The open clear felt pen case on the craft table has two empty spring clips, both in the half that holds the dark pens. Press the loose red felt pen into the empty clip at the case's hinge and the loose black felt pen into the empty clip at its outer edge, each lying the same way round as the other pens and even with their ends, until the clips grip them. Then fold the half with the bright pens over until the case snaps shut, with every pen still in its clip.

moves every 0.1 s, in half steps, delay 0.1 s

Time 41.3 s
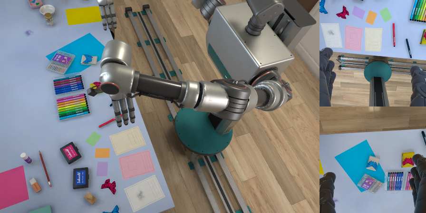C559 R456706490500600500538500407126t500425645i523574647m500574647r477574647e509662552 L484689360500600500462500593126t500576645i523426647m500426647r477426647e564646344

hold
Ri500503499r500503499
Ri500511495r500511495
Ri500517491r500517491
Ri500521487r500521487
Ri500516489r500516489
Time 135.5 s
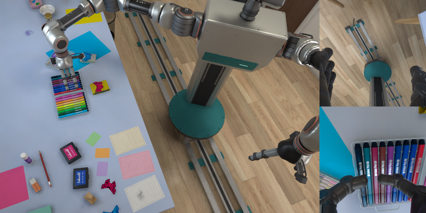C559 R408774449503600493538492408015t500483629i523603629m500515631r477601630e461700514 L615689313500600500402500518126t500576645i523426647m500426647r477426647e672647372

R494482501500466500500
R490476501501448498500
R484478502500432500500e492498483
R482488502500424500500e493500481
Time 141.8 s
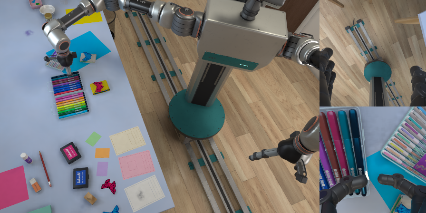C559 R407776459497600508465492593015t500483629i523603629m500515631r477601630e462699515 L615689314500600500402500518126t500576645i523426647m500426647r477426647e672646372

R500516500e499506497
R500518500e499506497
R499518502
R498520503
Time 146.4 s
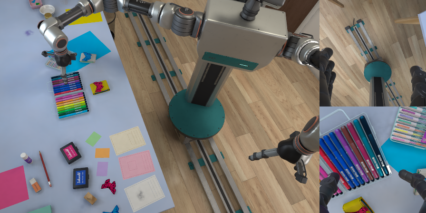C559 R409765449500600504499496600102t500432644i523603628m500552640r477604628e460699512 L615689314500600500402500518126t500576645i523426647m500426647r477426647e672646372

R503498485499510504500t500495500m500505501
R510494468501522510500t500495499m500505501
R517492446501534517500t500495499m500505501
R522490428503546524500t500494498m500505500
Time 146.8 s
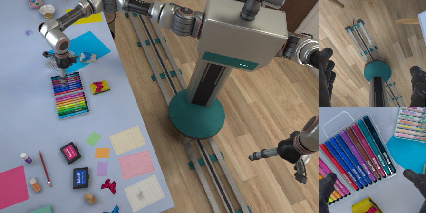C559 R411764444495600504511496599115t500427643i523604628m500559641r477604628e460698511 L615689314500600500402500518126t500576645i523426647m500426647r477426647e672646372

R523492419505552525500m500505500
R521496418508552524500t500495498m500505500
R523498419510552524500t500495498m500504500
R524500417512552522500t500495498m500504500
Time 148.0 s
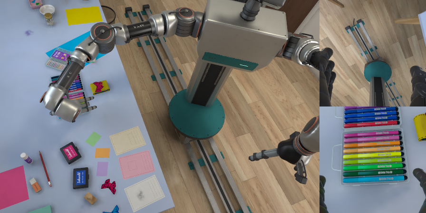C559 R423767395481583552593499536126t500410636i523604628m500576642r477604628e460696443 L615689313500600500402500518126t500576645i523426647m500426647r477426647e672646372

R500500500500500500500m500505499
Rm500504499
Rm500504499
Rm500495504
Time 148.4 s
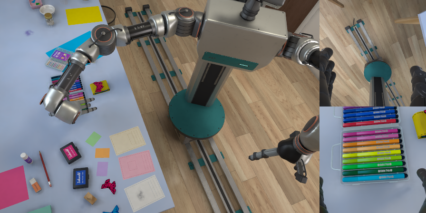C559 R423768395481583552594500535126t500408635i523604628m500581640r477604628e461697440 L615689314500600500402500518126t500576645i523426647m500426647r477426647e672646372

Rm500499502
Rm500501501
Rm500504499
Rm500505498
Rm500505498
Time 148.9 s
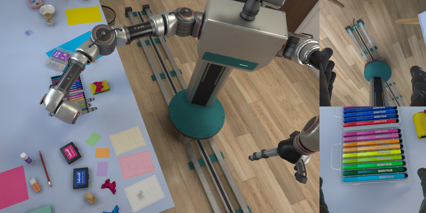C559 R423768395481583552594500535126t500407635i523604628m500584641r477604628e461697440 L615689314500600500402500518126t500576645i523426647m500426647r477426647e672646372

Rm500505498
Rm500505498
Rm500504498
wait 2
R500508500
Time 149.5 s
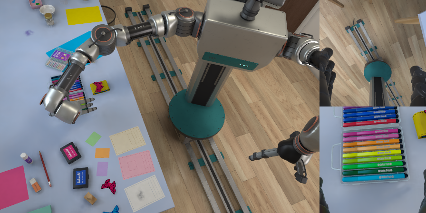C559 R423768395481583552594500535126t500407634i523604628m500591638r477604628e461696440 L615689314500600500402500518126t500576645i523426647m500426647r477426647e672646372

R501518503
R501528503
R501534503
R500530500
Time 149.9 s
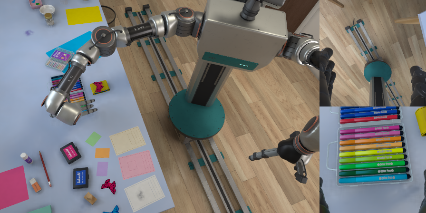C559 R423772396481583552594500535126t500407635i523604628m500591638r477604628e461698440 L615689314500600500402500518126t500576645i523426647m500426647r477426647e672646372

R500524500
R500516500
R500512500
hold
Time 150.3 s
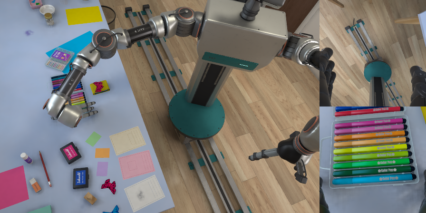C559 R423777396481583552594500535126t500407635i523604628m500591638r477604628e462701439 L615689314500600500402500518126t500576645i523426647m500426647r477426647e672646372

hold
Rr500504496
hold
Rt500517510i500499501m500480509r500498502
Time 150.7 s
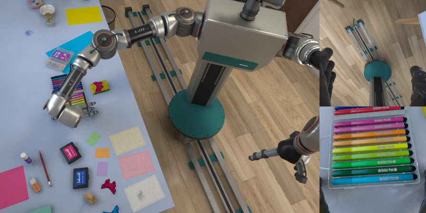C559 R423778396481583552594500535126t500407635i523604628m500591638r477605626e462701439 L615689314500600500402500518126t500576645i523426647m500426647r477426647e672646372

Rt500522511m500478509
hold
Rt500511506m500489505
Rt500514507i500496503m500479509r500497503
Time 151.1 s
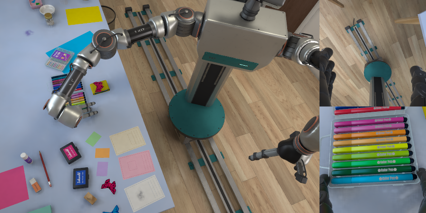C559 R423777396480583552594500535126t500418641i523603629m500582642r477603629e462701439 L615689314500600500402500518126t500576645i523426647m500426647r477426647e672646372

Rt500519508i500494505m500469510r500494505
Rt500521508i500494505m500467510r500492507
Ri500494505m500469509
R499504502t500520508i500494505r500494505
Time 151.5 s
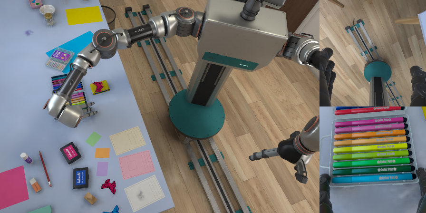C559 R424777396480583552594500535126t500418641i523597634m500581643r477600631e462701439 L615689314500600500402500518126t500576645i523426647m500426647r477426647e672646372

Ri500493505r500492506
Ri500493504m500468509r500491507
Ri500494504r500492506
Ri500493504r500494505
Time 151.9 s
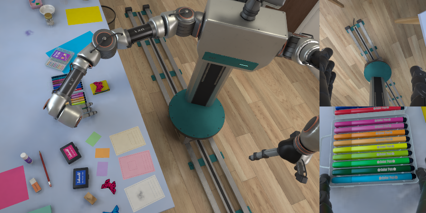C559 R424777396481583552594500535126t500417641i523588640m500580643r477599633e462701439 L615689314500600500402500518126t500576645i523426647m500426647r477426647e672646372

Ri500493504
Ri500496502
Rt500520508i500497502r500491506
hold
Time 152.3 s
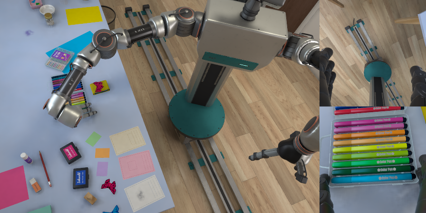C559 R424777396481583552594499535126t500417641i523582643m500580644r477599633e462701439 L615689314500600500402500518126t500576645i523426647m500426647r477426647e672646372

R497502501497500501500
R497500501i500500499r500494505
R498498503497500501500
R499496502496500499500i500500499m500468509r500493505
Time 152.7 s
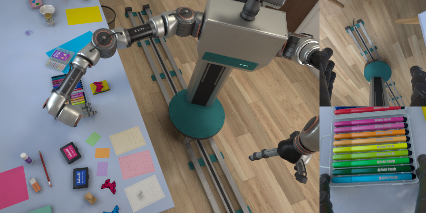C559 R424777396481584551594500535126t500417641i523581644m500580643r477597634e461701440 L615689314500600500402500518126t500576645i523426647m500426647r477426647e672646372

R499496502494500498500t500519508i500497501r500493505
R499494502492500497500
R499490502492500497500r500493504
R499488502491500496500
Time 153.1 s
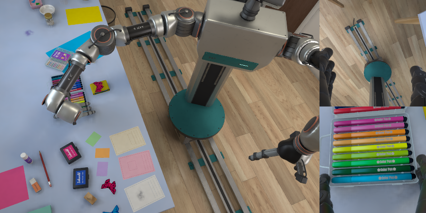C559 R423775396482587546594500535126t500417641i523579644m500580644r477591639e460700443 L615689314500600500402500518126t500576645i523426647m500426647r477426647e672646372

R499484502487500494500m500467509r500495503
R498480503483500493500r500494503
R498478506481500492500
R497472508475500491500
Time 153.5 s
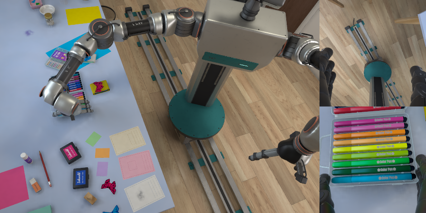C559 R423772396486592536594500535126t500417641i523578645m500580644r477583643e457698450 L615689313500600500402500518126t500576645i523426647m500426647r477426647e672646372

R496468509472500488500r500496502
R496464514470500487500
R495464518467500488500
R494464520466500487500
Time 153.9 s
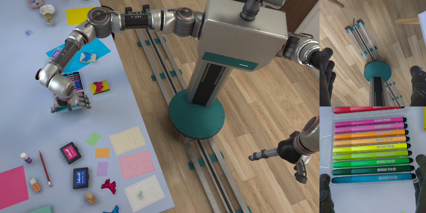C559 R422765398494599515594501535126t500417641i523578645m500580644r477579645e454695464 L615689314500600500402500518126t500576645i523426647m500426647r477426647e672646372

R490466522465500484500
R489470524467500485500
R491470525466500487500
R491472528466500487500
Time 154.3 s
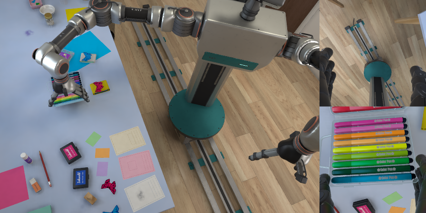C559 R421757402504599489594500535126t500417641i523578645m500580644r477579645e453694482 L615689314500600500402500518126t500576645i523426647m500426647r477426647e672646372

R489474531466500487500
R488478533466500487500
R488480533467500485500
R487482534465500484500t500518507m500466509r500498500e515512556 Le500500500
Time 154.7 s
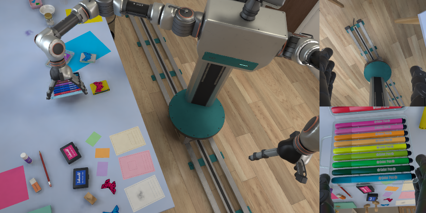C559 R419752409513592464594501535126t500417641i523578645m500580644r477579645e456694498 L615689314500600500402500518126t500576645i523426647m500426647r477426647e672646372

R487484534464500485500
R487486534466500487500
R485490536466500487500
R485492536466500487500
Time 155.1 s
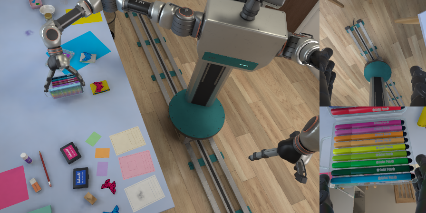C559 R416748416523577441593500536126t500416640i523578645m500579644r477578644e459697510 L615689314500600500402500518126t500576645i523426647m500426647r477426647e672646372

R486494539466500487500
R486498539466500487500
R487500537466500487500e514538519
R487504537466500487500e513542513
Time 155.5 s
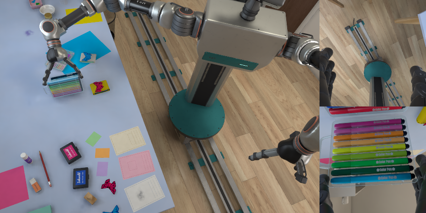C559 R413747424529556423593500536126t500416640i523578645m500579644r477578644e463702517 L615689314500600500402500518126t500576645i523426647m500426647r477426647e672646372

R487506534467500488500e510538507
R491506525477500492500
R494504516484502494500
R497502508
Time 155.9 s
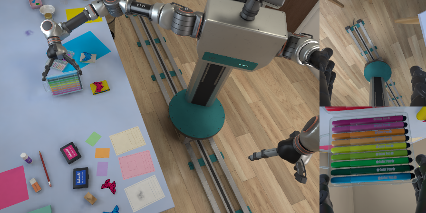C559 R410747430533536413593500536126t500416640i523578645m500579644r477578644e465710519 L615689314500600500402500518126t500576645i523426647m500426647r477426647e672646372

R501500503498500499500
hold
hold
R500498500i500496501
Rt500514507i500495502m500476508
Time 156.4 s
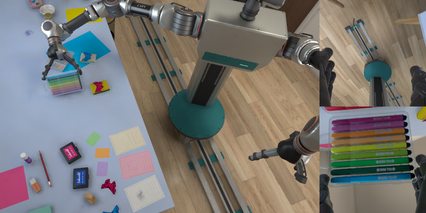C559 R410747431533534412594500535126t500416640i523578645m500579644r477578644e465711519 L615689314500600500402500518126t500576645i523426647m500426647r477426647e672646372

Ri500492503
Ri500492503
Rt500515507i500492503m500477507
Ri500492503
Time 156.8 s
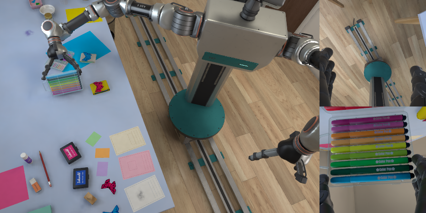C559 R410747431533534412594500535126t500415640i523572647m500579645r477578645e465711519 L615689314500600500402500518126t500576645i523426647m500426647r477426647e672646372

Ri500492503m500487505
Ri500492502
Ri500491502m500486505
Rm500485506
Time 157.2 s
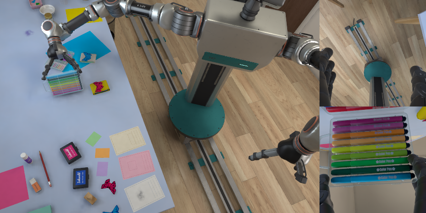C559 R410747431533534412594500535126t500416641i523567649m500580644r477578644e465711519 L615689314500600500402500518126t500576645i523426647m500426647r477426647e672646372

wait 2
Rt500493495i500502499m500508496r500508496
Rt500492494i500501499
Rt500492494m500508496r500508496
Rt500491493m500508495r500508496
Rt500495496m500507495r500508495
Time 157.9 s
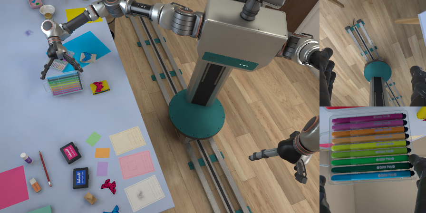C559 R410747431533534412594500535126t500410636i523568648m500587641r477585641e465711519 L615689314500600500402500518126t500576645i523426647m500426647r477426647e672646372

Rm500507495r500507495
Rm500507495r500507495
Rm500507494r500507495
Rm500505495r500507495
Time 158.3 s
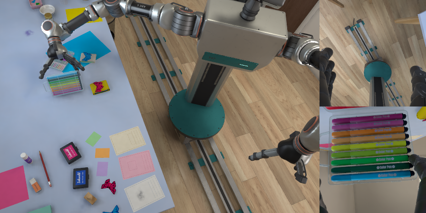C559 R410747431533534412594500535126t500405633i523568648m500595635r477594636e465711519 L615689314500600500402500518126t500576645i523426647m500426647r477426647e672646372

Rm500505496r500506495
Rt500500501m500504497r500505496
Rm500503498
R499500502503500499500m500502498
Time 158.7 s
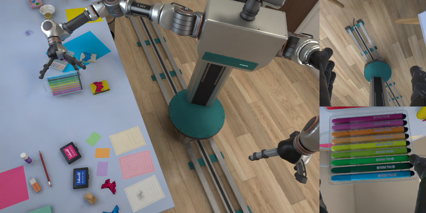C559 R410747431533534412594500535126t500405633i523568648m500603629r477601630e465711519 L615689314500600500402500518126t500576645i523426647m500426647r477426647e672646372

R498502511518500505500t500501500
R495504518533500512500t500500499
R493510524530500513500m500503497
R490518529522500510500t500500499
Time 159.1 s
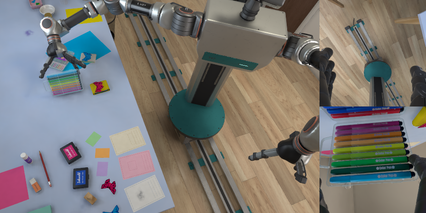C559 R410748433531547417594500535126t500406633i523568648m500603629r477603628e465707520 L615689314500600500402500518126t500576645i523426647m500426647r477426647e672646372

R487524530517500507500
R488526528518500505500
R491528525518500505500i500501499m500502498
R492530526517500507500
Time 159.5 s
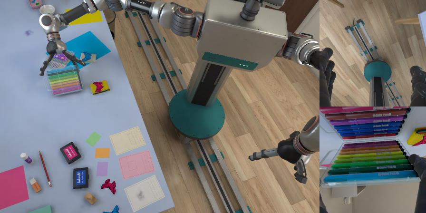C559 R407753440528561426594500535126t500406633i523568648m500605627r477603628e464703520 L615689314500600500402500518126t500576645i523426647m500426647r477426647e672646372

R491538528517500507500
R488546528517500507500
R489544527516500506500t500500501e494504494
R493538522514500504500i500501499
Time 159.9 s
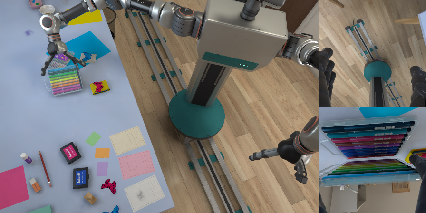C559 R405762446525571434593500536126t500406632i523569647m500606626r477603628e464701520 L615689314500600500402500518126t500576645i523426647m500426647r477426647e672646372

R494530516511500505500
R496522514509500504500
R496516514508500503500i500501499
R494510513506500502500
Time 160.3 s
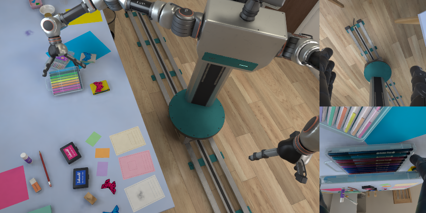C559 R404769450523577440593500536126t500406633i523569646m500606626r477603628e463702519 L615689314500600500402500518126t500576645i523426647m500426647r477426647e672647372

R494508513i500501499
R495508511
R496510509
R496508509i500501499
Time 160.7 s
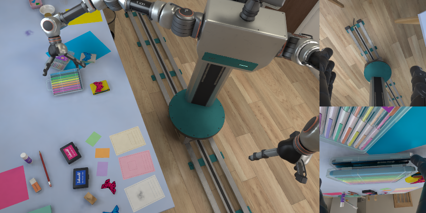C559 R402771453522579443593500536126t500406633i523570645m500606626r477603628e463702518 L615689314500600500402500518126t500576645i523426647m500426647r477426647e672647372

R496494509503500502500
R496478509508500503500
R498468506509500504500
R499464497511500505500
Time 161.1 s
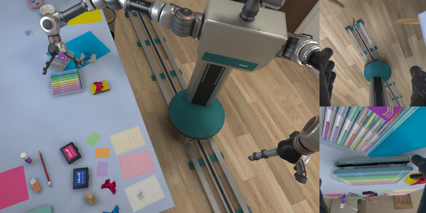C559 R401770455521581445593500536126t500406633i523571645m500606626r477603628e463700519 L615689314500600500402500518126t500576645i523426647m500426647r477426647e672647372

R490468483516500506500
R474478471518500505500
R463494458518500505500
R459506453516500506500
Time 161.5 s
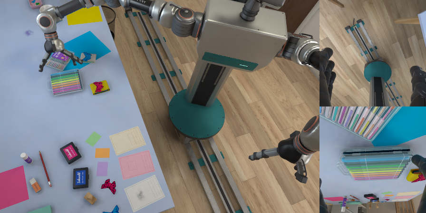C559 R399763452518587454593500536126t500406633i523571644m500606625r477603628e461695515 L615689314500600500402500518126t500576645i523426647m500426647r477426647e672647372

R467512463
R478512478503500502500
R489514491
R497514498
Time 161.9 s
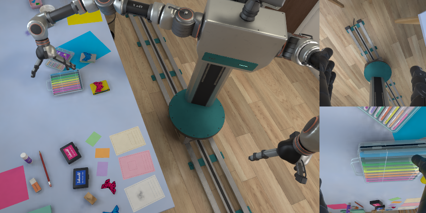C559 R391765445516591461593499536126t500406633i523571644m500606625r477603628e457696502 L615689313500600500402500518126t500576645i523426647m500426647r477426647e672647372

R500514500
R500512500
R500508500
hold
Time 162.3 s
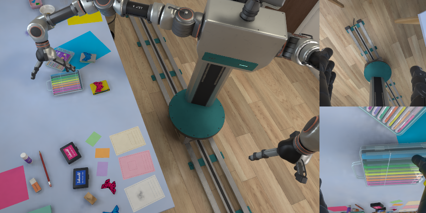C559 R391768444516591461593500536126t500406633i523572644m500606625r477603628e456697501 L615689314500600500402500518126t500576645i523426647m500426647r477426647e672647372

hold
Ri500501499
R500496500
R500490500
R500484500
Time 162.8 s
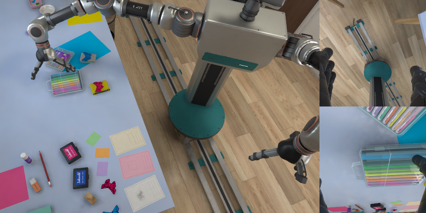C559 R391768444515591461593500536126t500406633i523572644m500606625r477603628e456697501 L615689314500600500402500518126t500576645i523426647m500426647r477426647e672647372

R500474500
R502464501
R508454506
R518444512
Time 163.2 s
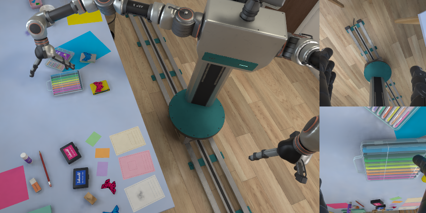C559 R391763445515591461593500536126t500406633i523573643m500606625r477603628e457696502 L615689314500600500402500518126t500576645i523426647m500426647r477426647e672647372

R530436520e518490553 Le501500498
R540432529
R544432532
R545434530
